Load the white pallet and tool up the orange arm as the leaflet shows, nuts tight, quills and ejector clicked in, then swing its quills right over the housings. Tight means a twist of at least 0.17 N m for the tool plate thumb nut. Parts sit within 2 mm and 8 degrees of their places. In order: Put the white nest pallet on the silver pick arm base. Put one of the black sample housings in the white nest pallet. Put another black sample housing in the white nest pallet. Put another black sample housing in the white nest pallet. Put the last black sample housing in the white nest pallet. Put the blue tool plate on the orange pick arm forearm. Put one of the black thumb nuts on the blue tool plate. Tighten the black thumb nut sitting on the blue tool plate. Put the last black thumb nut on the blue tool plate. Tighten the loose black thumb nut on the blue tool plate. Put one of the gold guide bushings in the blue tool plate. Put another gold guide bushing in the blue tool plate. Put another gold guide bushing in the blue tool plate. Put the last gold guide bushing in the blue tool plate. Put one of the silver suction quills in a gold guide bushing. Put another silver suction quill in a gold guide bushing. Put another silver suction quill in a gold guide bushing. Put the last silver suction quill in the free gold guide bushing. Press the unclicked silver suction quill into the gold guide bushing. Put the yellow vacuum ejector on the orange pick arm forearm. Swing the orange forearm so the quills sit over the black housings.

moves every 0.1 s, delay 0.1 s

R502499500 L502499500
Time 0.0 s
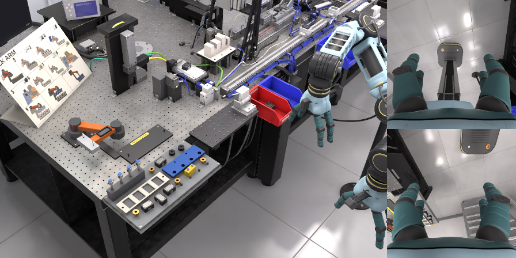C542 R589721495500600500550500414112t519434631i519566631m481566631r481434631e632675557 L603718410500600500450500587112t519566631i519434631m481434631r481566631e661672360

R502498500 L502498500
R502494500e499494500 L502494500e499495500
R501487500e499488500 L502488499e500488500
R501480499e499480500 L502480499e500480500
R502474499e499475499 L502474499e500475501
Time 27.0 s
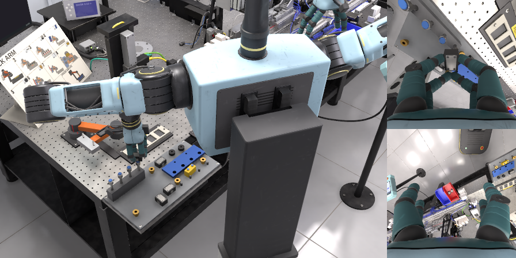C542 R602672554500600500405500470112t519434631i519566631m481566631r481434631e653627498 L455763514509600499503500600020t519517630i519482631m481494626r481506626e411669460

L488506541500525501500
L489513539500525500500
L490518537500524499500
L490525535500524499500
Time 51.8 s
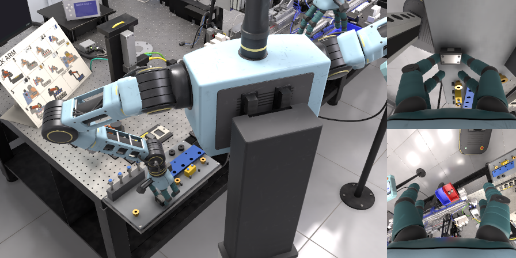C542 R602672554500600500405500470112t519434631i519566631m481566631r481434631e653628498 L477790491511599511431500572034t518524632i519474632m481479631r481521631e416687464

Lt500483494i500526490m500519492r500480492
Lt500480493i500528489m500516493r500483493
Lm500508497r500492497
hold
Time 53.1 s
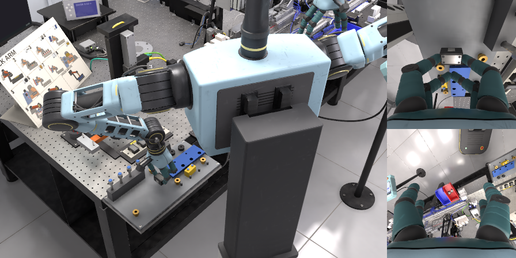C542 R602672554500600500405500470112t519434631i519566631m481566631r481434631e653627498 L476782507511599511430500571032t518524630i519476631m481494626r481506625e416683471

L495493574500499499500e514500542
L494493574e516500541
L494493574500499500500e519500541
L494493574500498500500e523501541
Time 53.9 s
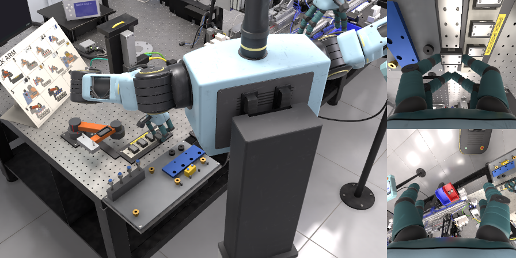C542 R602672554500600500405500470112t519434631i519566631m481566631r481434631e653628498 L472779558511599509428502569032t518524630i519476631m481494626r481506625e428683498

L496514547501498500500
L498519527
L498516510
hold
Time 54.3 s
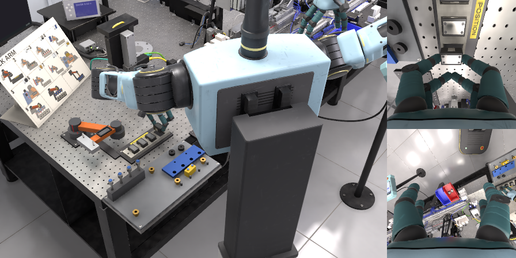C542 R602672554500600500405500470112t519434631i519566631m481566631r481434631e653628498 L471783574512599509427502568032t518524630i519476631m481494626r481506625e440688507

L498504498
hold
hold
hold
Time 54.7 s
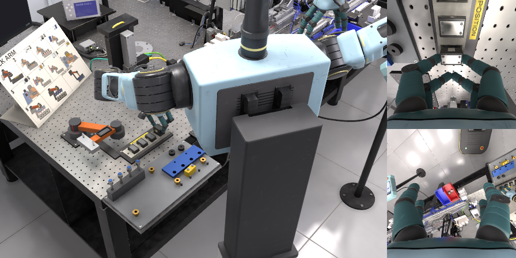C542 R602672554500600500405500470112t519434631i519566631m481566631r481434631e653628498 L471784574511599510427501568032t518524630i519476631m481494626r481506625e441689508

L500500499
hold
L500501499
L500503498501501500500
L500504498
L499504498
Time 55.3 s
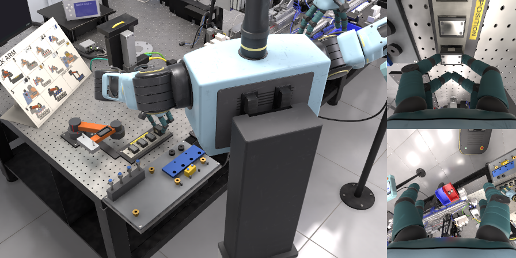C542 R602672554500600500405500470112t519434631i519566631m481566631r481434631e653628498 L471785574511599510427501568032t518523630i519476631m481494626r481506625e442690508

L499504499
L499504499
L500504499i500529489
L500504499
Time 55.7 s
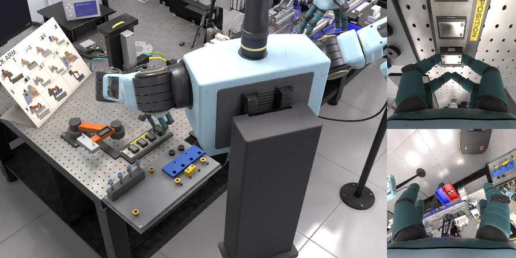C542 R602672554500600500405500470112t519434631i519566631m481566631r481434631e653628498 L471787574511599511427501569032t518524630i519476631m481494626r481506625e442690508

Lt501482495
hold
hold
Lt500486496i500522492m500505498r500495498
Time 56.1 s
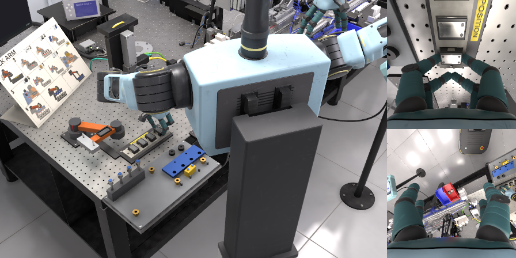C542 R602672554500600500405500470112t519434631i519566631m481566631r481434631e653628498 L471788574511599511427501569032t519523631i519475631m481494626r481506625e443691508

Lt500495499i500508498m500502499r500498499
Lt500501500i500499500m500499500r500501500
Lt500503500i500497500m500497500r500503500
Lt500505500i500496500m500495501r500505501
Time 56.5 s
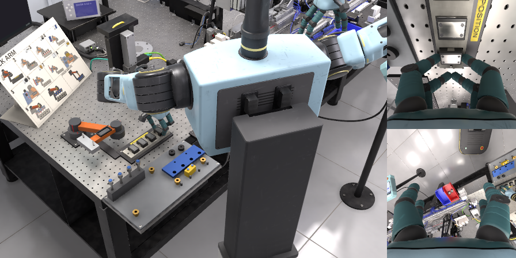C542 R602672554500600500405500470112t519434631i519566631m481566631r481434631e653628498 L471788574511599511427501569034t519524631i519474631m481493626r481507626e443691508

Lt500508500i500494500m500484503r500515503
Lt500505500i500497500m500482504r500517504
Lt500501500i500500499m500484504r500515504
Lt500498500r500510502
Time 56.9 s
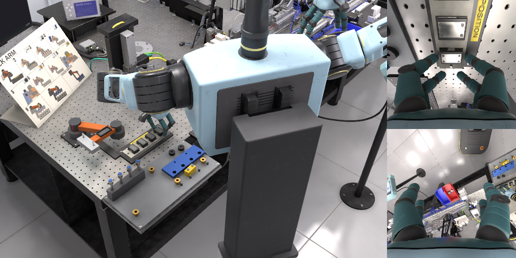C542 R602672554500600500405500470112t519434631i519566631m481566631r481434631e653628498 L471788574511599511427501569046t519531631i519469631m481478629r481521629e443691508

Li500501500m500495501r500506501
Lm500497500
Lm500498500
L500498498
L500492498
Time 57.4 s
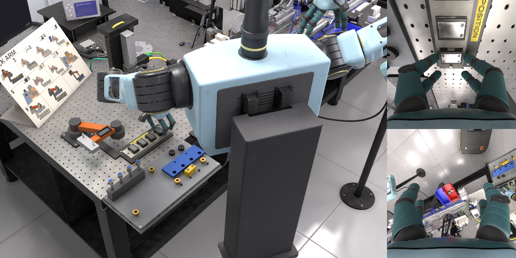C542 R602672554500600500405500470112t519434631i519566631m481566631r481434631e653628498 L471788574511599511427501569043t519530631i519470631m481471631r481529630e443691508

L500484498t500506500i500494500m500493500r500507500
L503471495499500500500t500509500i500491500m500490500r500510501
L508460489498500501500i500492500
L519460477497500502500m500495500
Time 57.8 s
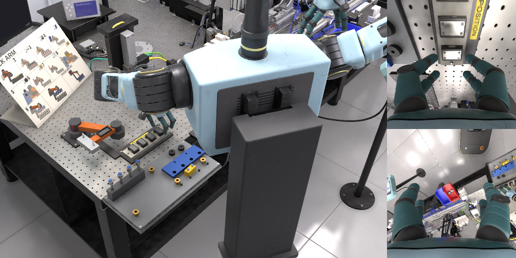C542 R602672554500600500405500470112t519434631i519566631m481566631r481434631e653628498 L471784574511599511427501569052t519534631i519466631m481466631r481534631e440689507

L530467466496500503500r500502500
L538480457496500504500
L542490452496500504500
L543502450495500504500e505500504
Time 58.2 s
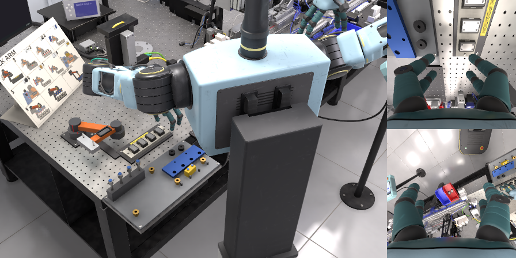C542 R602672554500600500405500470112t519434631i519566631m481566631r481434631e653628498 L477773567509599508427501569060t519538631i519462631m481462631r481538631e434682506

L543511451495500504500
L540521455495500504500
L536526459496500504500
L528525468497500503500
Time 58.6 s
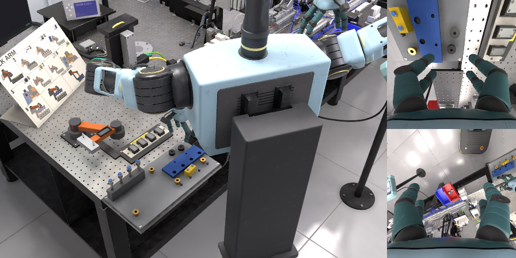C542 R602672554500600500405500470112t519434631i519566631m481566631r481434631e653627498 L492775550503600503427500568061t519538631i519462631m481462631r481538631e437684507

L519520477498500502500
L510512487
R499499498 L504506493499500500500
hold
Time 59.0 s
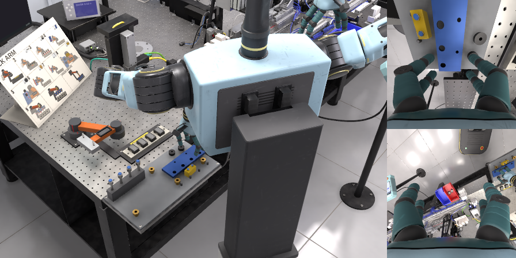C542 R602672554500600500405500470112t519434631i519566631m481566631r481434631e653627498 L500782541500600500427500568061t519538631i519462631m481462631r481538631e442689508

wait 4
L499499499
hold
L499499498
hold
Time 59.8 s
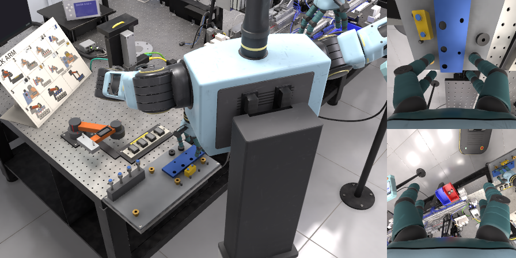C542 R602672554500600500405500470112t519434631i519566631m481566631r481434631e653628498 L500783541500600500427500568061t519538631i519462631m481462631r481538631e443689508

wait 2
L499504499
L499510499
L499517499
L499522499
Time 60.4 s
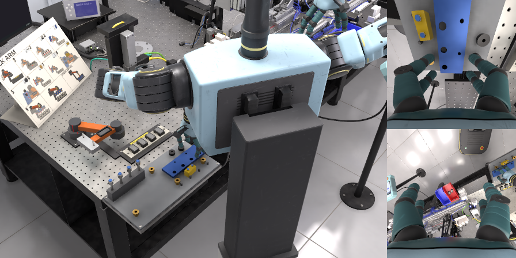C542 R602672554500600500405500470112t519434631i519566631m481566631r481434631e653628498 L500784541500600500427500568061t519538631i519462631m481462631r481538631e443690508

L500521499
L500517498
hold
hold
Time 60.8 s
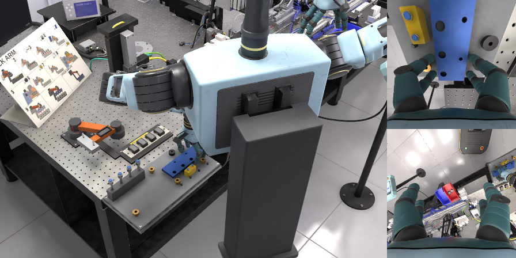C542 R602672554500600500405500470112t519434631i519566631m481566631r481434631e653628498 L500790541500600500427500568061t519538631i519462631m481462631r481538631e446693508

hold
L499500499t500495500i500506500m500505500r500494500
Li500510500r500490500
Lt500495500i500505500m500505500r500495500
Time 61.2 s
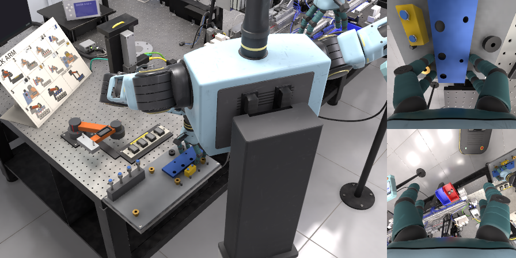C542 R602672554500600500405500470112t519434631i519566631m481566631r481434631e653627498 L500792541500600500427500568059t519537631i519462631m481462631r481538631e446694507

Lt500495500i500507499m500507500r500494499
Lt500484497i500524494m500524495r500477494
Lt500474493i500539486m500539487r500462486
Lt500471491i500543483m500543483r500457483
Lr500458483
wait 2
L500491499
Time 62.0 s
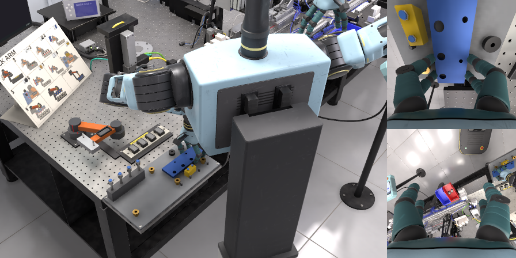C542 R602672554500600500405500470112t519434631i519566631m481566631r481434631e653628498 L500792541500600500427500568051t519533630i519466631m481466631r481533631e446694507

L499480499500501500500
L494463499500506500500
L485450499500513500500e475468501
L469447498500523500500
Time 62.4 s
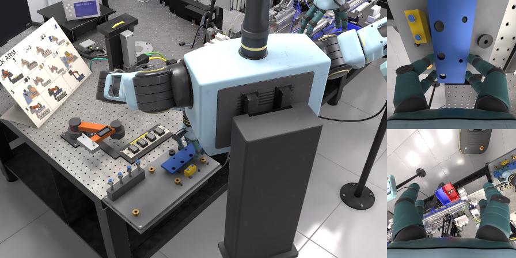C542 R602672554500600500405500470112t519434631i519566631m481566631r481434631e653628498 L499785541500600500429500571051t519533630i519466631m481466631r481533631e443691507

L453452498500533501500
L439462497499539501500
L431469497499541501500
L428473497498540500500
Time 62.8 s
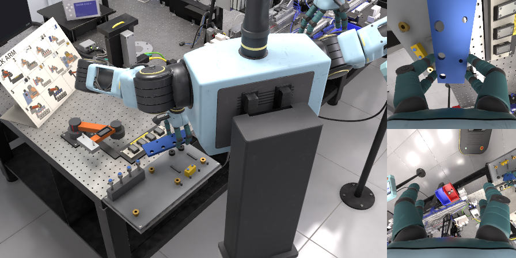C542 R602672554500600500405500470112t519434631i519566631m481566631r481434631e653627498 L485770541500600501458499591051t519533630i519466631m481466631r481533631e431679504

L427475498499540500500
L426478498499540501500
L425483497499541501500e477477464
L425489497499541501500e482482467
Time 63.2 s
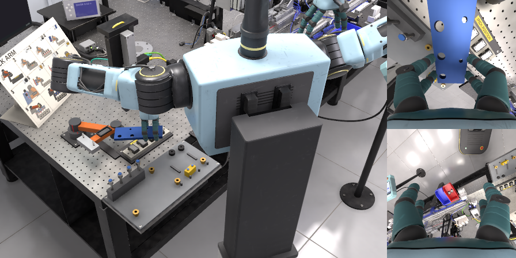C542 R602672554500600500405500470112t519434631i519566631m481566631r481434631e653627498 L464763540501600500496500600051t519533630i519466631m481466631r481533631e419669491

L425495498499541501500e487489472
L426502498500541501500e490494475
L429507497500539501500e494499483
L442509497500532501500
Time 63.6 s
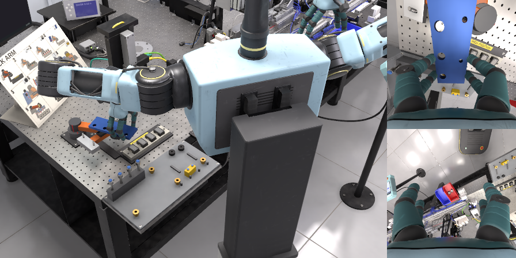C542 R602672554500600500405500470112t519434631i519566631m481566631r481434631e653628498 L437761540500600499546501589051t519533630i519466631m481466631r481533631e414665481

L457508498500524501500
L475505498500514501500
hold
hold
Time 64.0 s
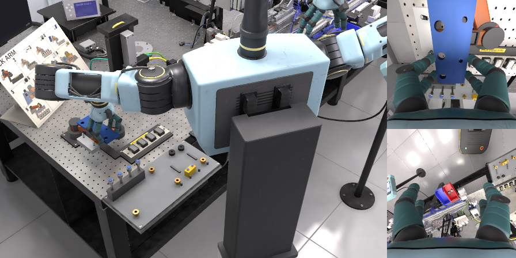C542 R601672554500600500405500470112t519434631i519566631m481566631r481434631e653627498 L423764540500600499567501574051t519533630i519466631m481466631r481533631e413665478

hold
hold
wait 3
L502498500
hold
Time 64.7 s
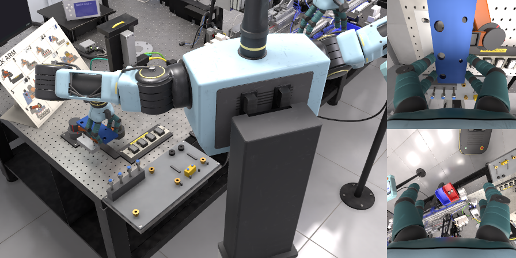C542 R602672554500600500405500470112t519434631i519566631m481566631r481434631e653627498 L422764540499600499568501573051t519533630i519466631m481466631r481533631e413665478

hold
hold
hold
L496499494501500501500
L490500488
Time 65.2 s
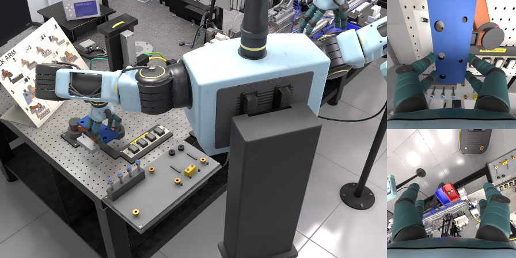C542 R602672554500600500405500470112t519434631i519566631m481566631r481434631e653627498 L423764540499600499568501573051t519533630i519466631m481466631r481533631e413665478

L481501478502500501500
L474501470502500501500
L474501470502500501500
L480501476
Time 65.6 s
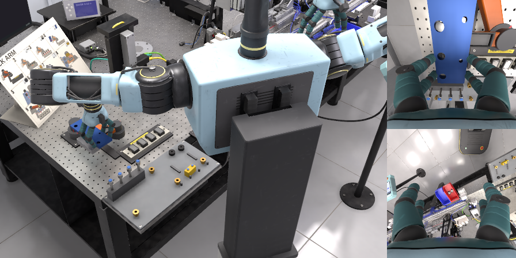C542 R602672554500600500405500470112t519434631i519566631m481566631r481434631e653627498 L417765533499600500568501573051t519533630i519466631m481466631r481533631e412665472

L488502485501500501500
hold
L499501497
L500500499
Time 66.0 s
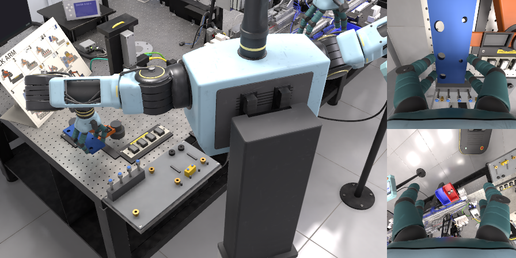C542 R601672554500600500405500470112t519434631i519566631m481566631r481434631e653627498 L412766529498600501568500573051t519533630i519466631m481466631r481533631e411665467

L500501499
L500503499
L501505499
L501507499
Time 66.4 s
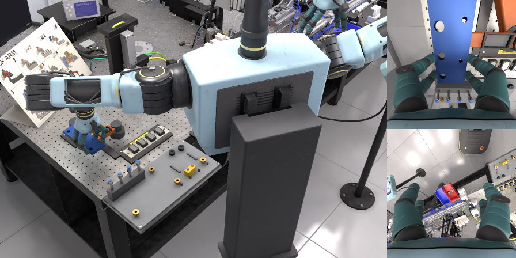C542 R602672554500600500405500470112t519434631i519566631m481566631r481434631e653627498 L412767529498600501568500573051t519533630i519466631m481466631r481533631e411665467

L501508499
L501509499
L500509499
L500507499
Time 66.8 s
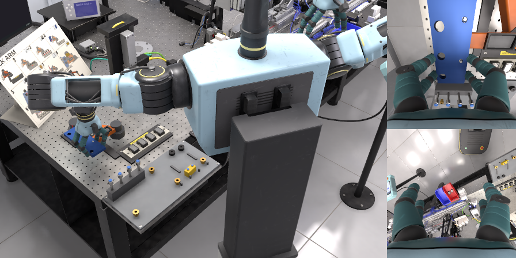C542 R601672554500600500405500470112t519434631i519566631m481566631r481434631e653627498 L412770529498600501568500573051t519533630i519466631m481466631r481533631e411666468

L501505499
L501503499
hold
hold
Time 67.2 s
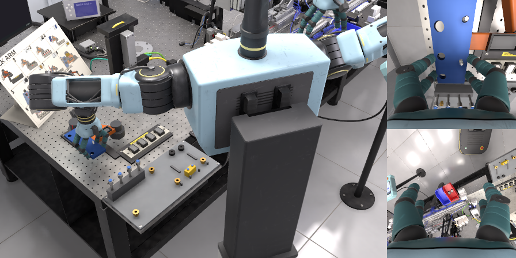C542 R602672554500600500405500470112t519434631i519566631m481566631r481434631e653627498 L412772529498600501568500573051t519533630i519466631m481466631r481533631e411667470

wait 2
Lt500486497i500523494m500523494r500478495
Lt500501500i500501500m500501500r500501500
L500500499t500502500i500498500m500498500r500502500
Lt500504500i500496500m500496500r500504500
Lt500503500r500503500
L500498499
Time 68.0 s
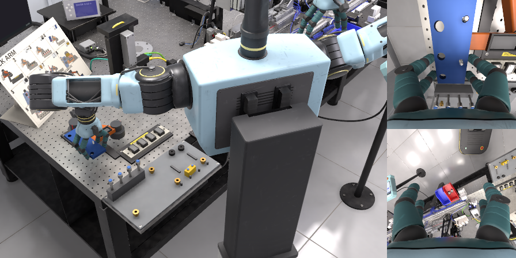C542 R602672554500600500405500470112t519434631i519566631m481566631r481434631e653627498 L412772529498600501568500573058t519537630i519462631m481462631r481536631e411667470

L501491499m500499500r500502500
L502482499500498500500t500501500
L509469502500491500500
L519460505500482499500
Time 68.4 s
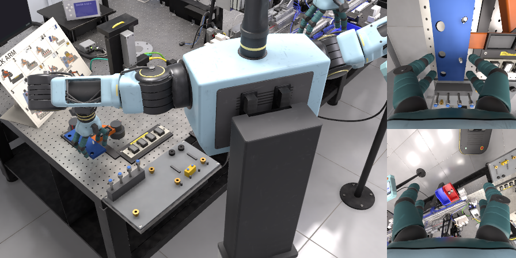C542 R602672554500600500405500470112t519434631i519566631m481566631r481434631e653627498 L413769529498600502567500574061t519538630i519461631m481461631r481538631e411666468

L536465511500471499500e499489502
L550477516500462499500
L562490520500458499500
L567497522500457499500t500494500i500506500m500506500r500494500
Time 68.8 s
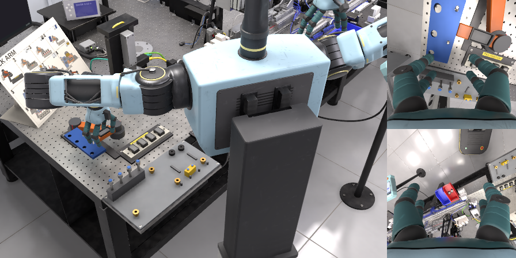C542 R602672554500600500405500470112t519434631i519566631m481566631r481434631e653628498 L424759532498600501540500592061t519538630i519461631m481461631r481538631e411663467

L569501522500457499500t500488500i500512500m500512500r500488500
L570503521500457499500t500488500i500512500m500512500r500488500
L569507521501457499500t500496500i500504500m500504500r500496500e519510548
L569511520501456499500t500493499i500512498m500512498r500488498
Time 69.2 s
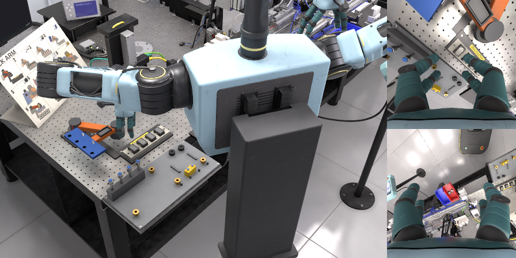C542 R602672554500600500405500470112t519434631i519566631m481566631r481434631e653628498 L446759540498600500493500600040t519527631i519471631m481471631r481528631e414665480

L567516521501456499500t500496500i500505500m500505500r500495500
L565522520501455499500t500492498i500512497m500512497r500488497
L563529519501455499500t500483494i500525490m500525490r500475490
L560534518501456499500t500501501i500498501m500498501r500502501
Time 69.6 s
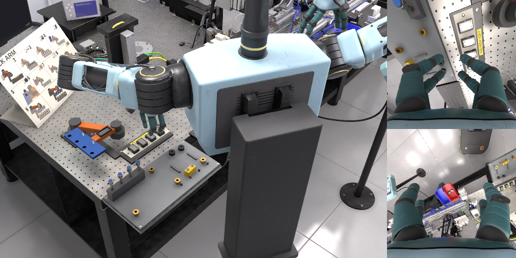C542 R602672554500600500405500470112t519434631i519566631m481566631r481434631e653627498 L465764546498600500452499588028t519522630i519478630m481478630r481521630e422671496

L556539516501457499500e544534533
L550540515501459499500
L540535512501467499500
L529526508501476499500
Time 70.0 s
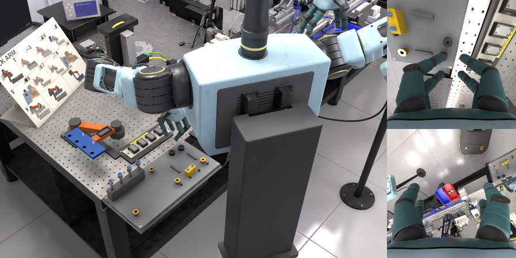C542 R602672554500600500405500470112t519434631i519566631m481566631r481434631e653628498 L486777553499600499414500551029t519523631i519478631m481478631r481522631e436681508

L516515504502486499500i500499500
hold
L501502500501497500500
hold
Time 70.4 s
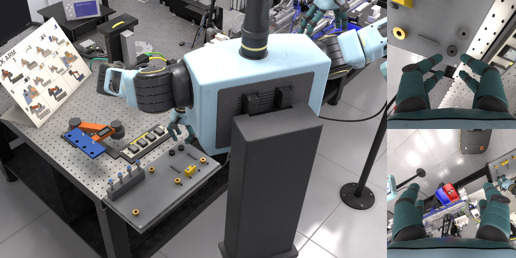C542 R602672554500600500405500470112t519434631i519566631m481566631r481434631e653628498 L492782554500600500407500536031t519523631i519476631m481477631r481523631e443687510

hold
hold
L499505499
L498511499
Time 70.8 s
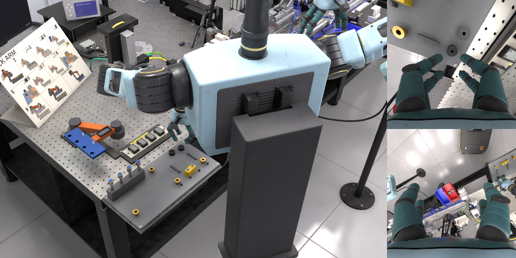C542 R602672554500600500405500470112t519434631i519566631m481566631r481434631e653628498 L492783555500600500406500535031t519523631i519476631m481477631r481523631e444687510

L498519499
L498523499
L499522499
L499517499
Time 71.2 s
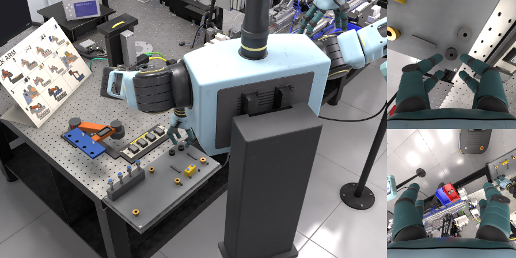C542 R602672554500600500405500470112t519434631i519566631m481566631r481434631e653628498 L491789555500600499406500535031t519523631i519476631m481477631r481523631e446690510

L500510499
hold
hold
L499500498t500494500i500506500m500506500r500494500
